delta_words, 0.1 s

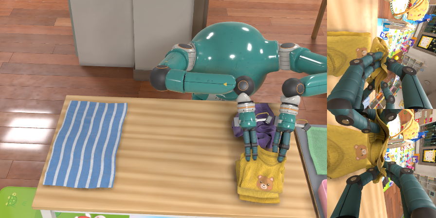R 313 1056 912, 10 70 -71, -10 -70 -70, 0, tips 0 -8 145, 12 5 146, -12 10 148. L 407 1052 904, -19 70 -69, 0 -70 -71, 0, tips 0 10 146, 12 -4 147, -12 -4 147. Base. Camera 1993, 1 68 73, 100 -2 0

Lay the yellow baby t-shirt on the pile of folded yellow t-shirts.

R down 14 away 1 tipnear 1t500532479i500474485m500471484 L down 14 near 1 tipnear 1t500464476i500527484m500528483 B500500500
